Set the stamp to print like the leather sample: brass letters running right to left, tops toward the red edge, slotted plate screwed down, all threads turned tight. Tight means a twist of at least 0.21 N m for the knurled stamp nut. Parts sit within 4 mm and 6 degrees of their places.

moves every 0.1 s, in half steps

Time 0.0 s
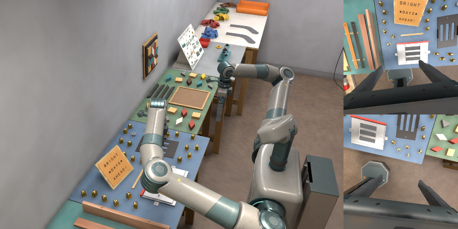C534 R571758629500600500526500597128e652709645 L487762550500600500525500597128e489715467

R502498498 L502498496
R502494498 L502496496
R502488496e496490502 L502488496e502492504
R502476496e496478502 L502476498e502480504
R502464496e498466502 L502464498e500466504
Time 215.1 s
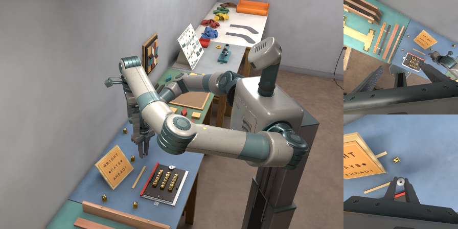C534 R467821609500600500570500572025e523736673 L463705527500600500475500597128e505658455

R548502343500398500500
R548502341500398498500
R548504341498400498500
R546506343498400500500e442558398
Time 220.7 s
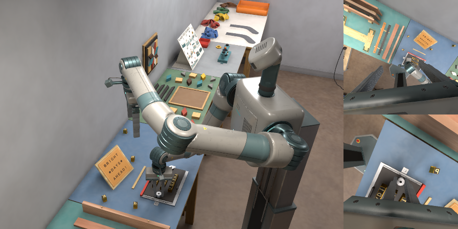C534 R490831548500600500400500499025e544792606 L463705527500600500475500597128e505658456

hold
hold
R500500500502500500516
hold
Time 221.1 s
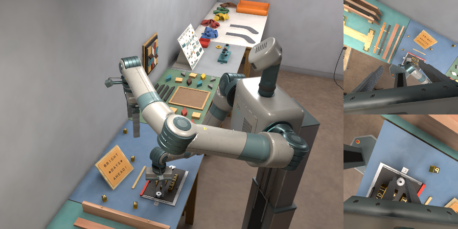C534 R489831548500600500400500500041e544792606 L463705527500600500475500597128e505658456

hold
R502498498
R504498498500496500500e492496507
R504498496500470502500e459478541
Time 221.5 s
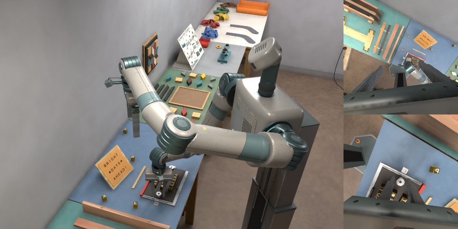C534 R489831548500600500400500499041e544792606 L463705527500600500475500597128e505658456

R502498496500436502500e417452581
R502498498500400500500e385428603
R502498502500376498500
R504498504498360498500
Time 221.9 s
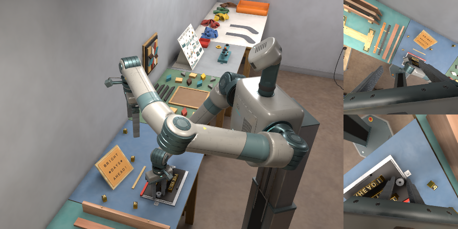C534 R489831547499600501412500453041e528783620 L463705527500600500475500597128e505658456

R504498500498354498500
R504498498498350498500
R504498498500350498500
R504498500500350498500
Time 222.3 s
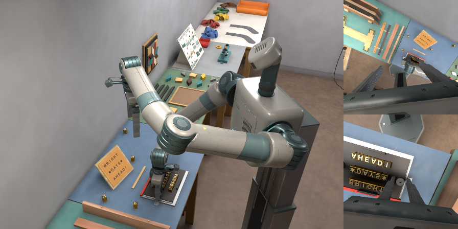C534 R489831547500600501491501400041e516772627 L463705527500600500475500597128e505658456

R502498500500350498500
R502498500498350500500
R502498498498350500500
R504496498498350500500
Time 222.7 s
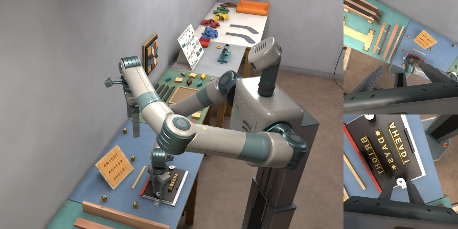C534 R489831548500600500571500430041e506762631 L463705527500600500475500597128e505658456

R504496498500348500500
R502496498500348498500
R502498498500350498500
R502498500500350500500
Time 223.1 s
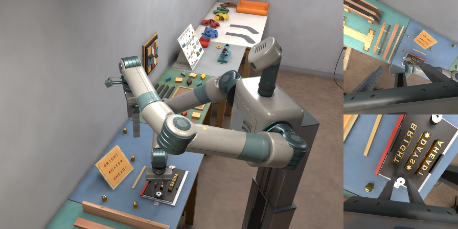C534 R489831547500600500599500512041e497753631 L463705527500600500475500597128e505658456

R502498500500350500500
R502498500500350500500
R502498498500350500500
R502498498500350500500
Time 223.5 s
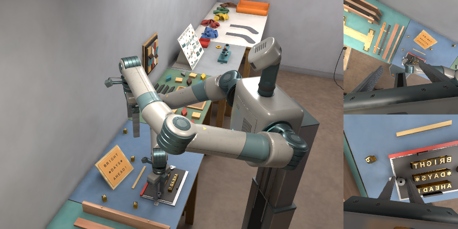C534 R489831548500600500553500585041e491745630 L463705527500600500475500597128e505658456

R502498498500348500500
R502496498500348500500
R504498500500352500500
R504498500500374500500
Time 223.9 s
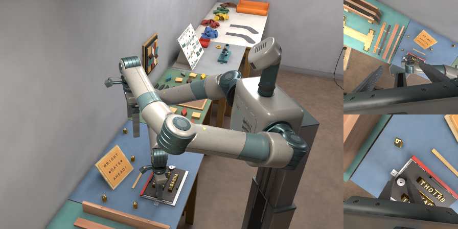C534 R489831548500600500468500595041e485736628 L463705527500600500475500597128e505658456

R504498500502404500460e483476487
R502498498502442500500
hold
R502498498500490500500
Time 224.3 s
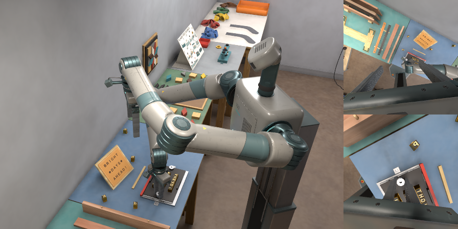C534 R489831548500600500438500579026e483733626 L463705527500600500475500597128e505658456

R504498498500502500500
R504498498500528500500
R504498498500560500500
R504498498500598500500
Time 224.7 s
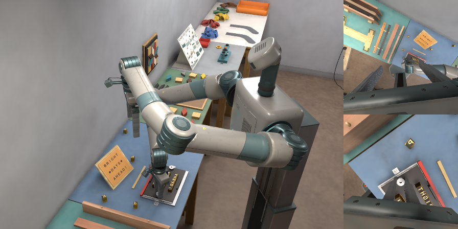C534 R489831548500600500455500589026e484734627 L463705527500600500475500597128e505658456

R504498498500626500500
R502498496500644500500
R502498496500650500500
R502498496500652500500
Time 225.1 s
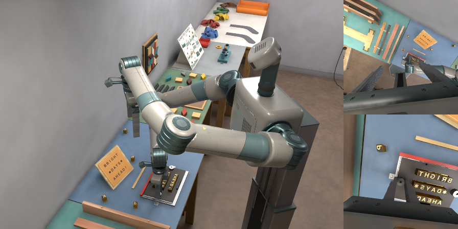C534 R489831548500600500535500594025e489742629 L463705527500600500475500597128e505658456

R502498496500654500500
R502498496500654500500
R502498496500652500500
R502498496500652500500
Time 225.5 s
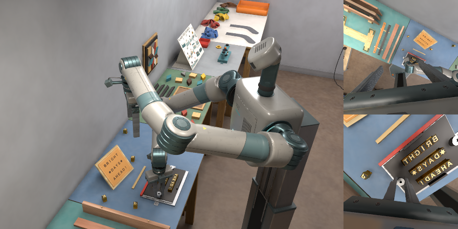C534 R489831548500600500595500532025e496751631 L463705527500600500475500597128e505658456

R502498496500652500500
R502498496500654500500
R502498496500652500500
R502498496500652500500
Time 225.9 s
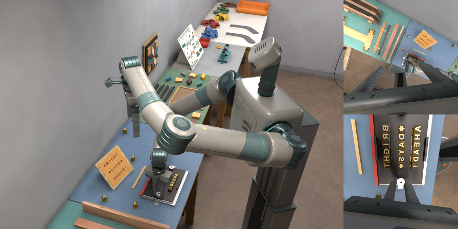C534 R489831548500600500584500446025e504760631 L463705527500600500475500597128e505658456

R502498496500652500500
R502498496500654500500
R502498496500654500500
R502498496500654500500
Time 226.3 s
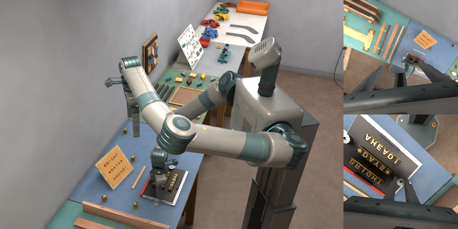C534 R490831548500600500511500401025e513769629 L463705527500600500475500597128e505658456

R500498496500652500500
R500498496500652500500
R500498496500652500500
R500498496500654500500
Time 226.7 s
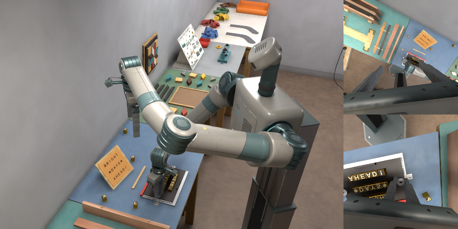C534 R490831548500600500430500429025e524779624 L463705527500600500475500597128e505658456

R500498496500650500500
R502498498500628500500e547534459
R502498498500600500500e515514481
R502498498500560500500
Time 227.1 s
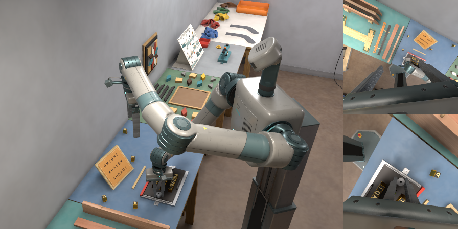C534 R489831548500600500400500493025e533786617 L463705527500600500475500597128e505658456

R502498498500530500500
hold
hold
hold
hold
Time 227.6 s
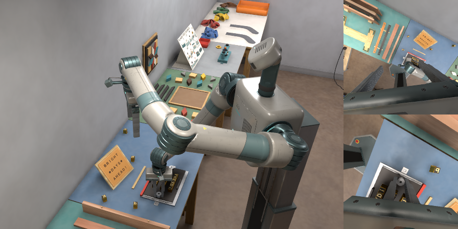C534 R489831548500600500400500501025e533786617 L463705527500600500475500597128e505658456

R502498498500500500516
hold
hold
R502498498
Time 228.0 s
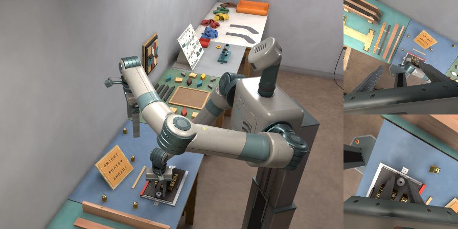C534 R489831548500600500400500501041e533786617 L463705527500600500475500597128e505658456

R502498498500486500500e473482514
R502498498500456500500e437454542
R500498500500420500500e410432558
R502498502500386500500
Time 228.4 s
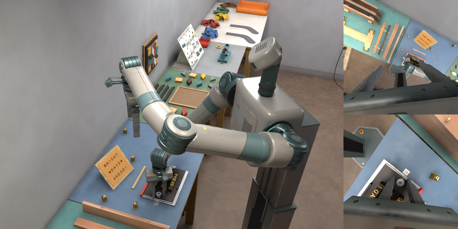C534 R489831547500600500404500472041e526780622 L463705527500600500475500597128e505658456

R502498502500364498500
R504498500500354498500
R504496498500350500500
R504498498498350500500
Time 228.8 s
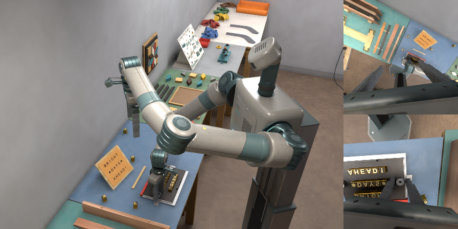C534 R489831548500600501449500414041e513770628 L463705527500600500475500597128e505658456

R504498500498350500500
R502498500500350498500
R502496500500350498500
R502496498500350500500
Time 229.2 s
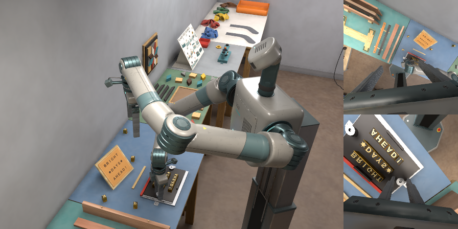C534 R489831548500600500545500411041e504760631 L463705527500600500475500597128e505658456

R502498498500350500500
R502498498498348500500e450442499
R502498500500348498500
R502498500500350498500
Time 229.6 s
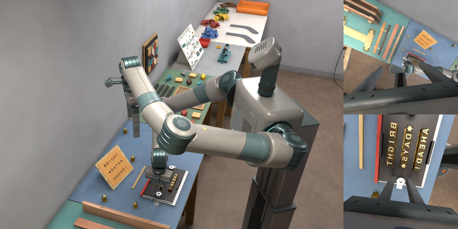C534 R489831548500600500598500479041e496751631 L463705527500600500475500597128e505658456

R504498498500350500500
R502498498500350500500
R504496500500350500500
R502496500500350500500
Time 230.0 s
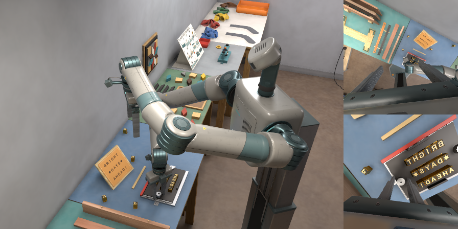C534 R489831548500600500578500563041e489742629 L463705527500600500475500597128e505658456

R502498498500350498500
R502498498500348498500e463446478
R502498498500348500500
R502498500500348500500
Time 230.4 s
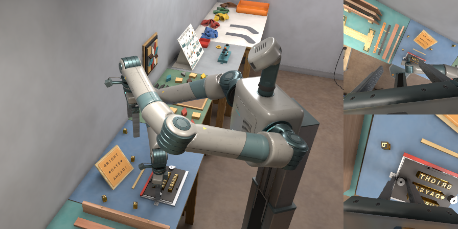C534 R489831548500600500500500600041e483734627 L463705527500600500475500597128e505658456

R504498498500362500500
R504498498500388500500e481472483
R502496500500422500460
R502498500
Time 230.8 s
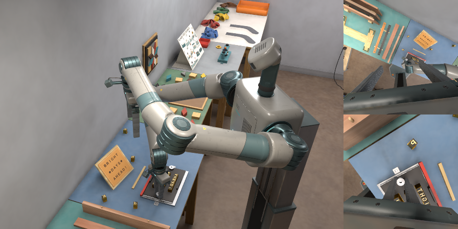C534 R489831548500600500441500581027e480728624 L463705527500600500475500597128e505658456

R502496498500484500500
hold
R502496498500514500500
R502496498500542500500
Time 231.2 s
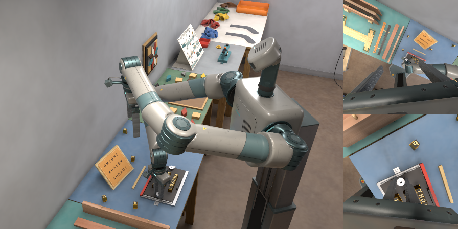C534 R489831548500600500441500581027e480728624 L463705527500600500475500597128e505658456

R502496498500580500500
R502496498500614500500
R502496496500636500500
R502496496500646500500
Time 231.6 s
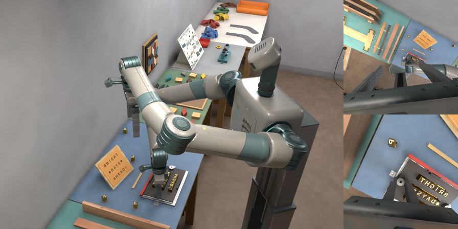C534 R489831548500600500503500600027e483734626 L463705527500600500475500597128e505658456

R502496496500650500500
R502496496500650500500
R502496496500650500500
R502496496500650500500
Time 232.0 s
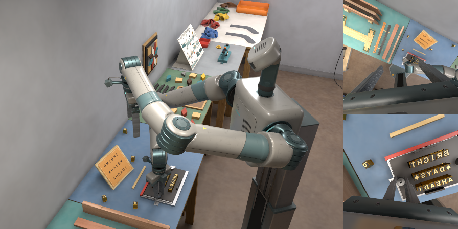C534 R489831548500600500579499561026e489742629 L463705527500600500475500597128e505658456

R502496496500652500500e534544508
R502496496500652500500
R502496496500652500500
R502496496500650500500
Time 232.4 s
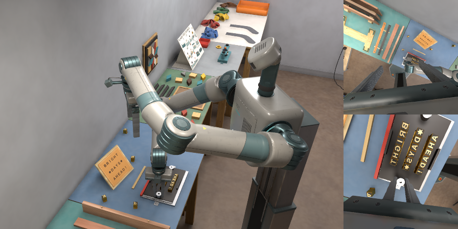C534 R489831548501600500597499476026e495751631 L463705527500600500475500597128e505658456

R502498496500650502500
R502498496500650502500
R502498496500652502500
R502498496500652500500
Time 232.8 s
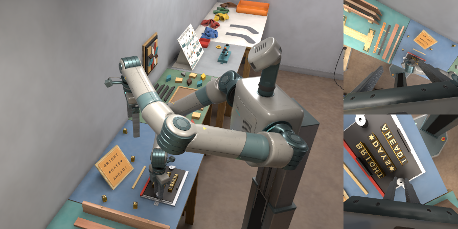C534 R489831548500600500542500409026e503760631 L463705527500600500475500597128e505658456

R502498496500652500500
R502498496500650500500
R502498496500650502500
R502498496500650502500
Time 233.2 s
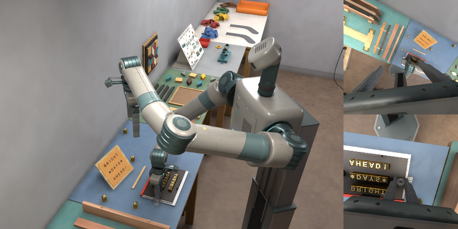C534 R489831548501600500456500410026e513769629 L463705527500600500475500597128e505658456

R502498496500652502500e558554470
R502498496500652500500
R502498496500640500500e550544467
R502498496500612500500e530526476
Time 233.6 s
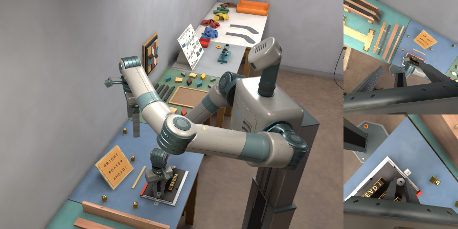C534 R489832548500600500403500475025e523779624 L463705527500600500475500597128e505658456

R502498496500578500500
R502498496500542500500
hold
hold
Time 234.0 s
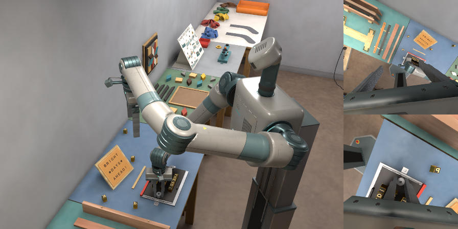C534 R489832548500600500400500501025e526781623 L463705527500600500475500597128e505658456

hold
R502498496500498500516
hold
hold
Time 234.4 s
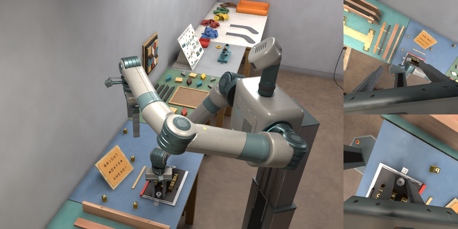C534 R489831548500600500400500501041e526781622 L463705527500600500475500597128e505658456

hold
R504498500502496500500
R502498500500472500500
R502498500500440500500
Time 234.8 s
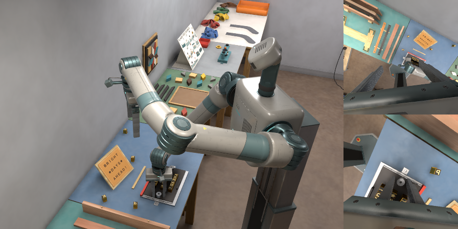C534 R490832548501600500400501492041e525780623 L463705527500600500475500597128e505658456

R500498500500402500500
R502498498500374500500
R502498498500358500500
R502498498500352500500
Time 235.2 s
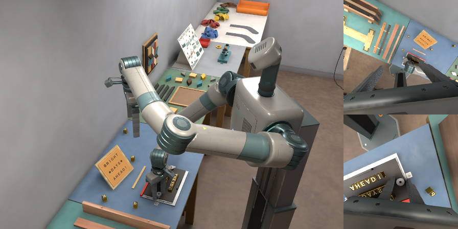C534 R489832548500600501431501428041e516773627 L463705527500600500475500597128e505658456

R504496498498350500500
R504496500498350500500
R504496500498348500500e441438514
R502498500500348500500
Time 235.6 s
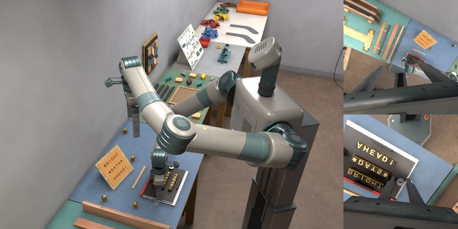C534 R490831548500600500513500401041e506763631 L463705527500600500475500597128e505658456

R502498498500350500500
R502498498500350498500
R502498498500350498500
R502498498500350498500
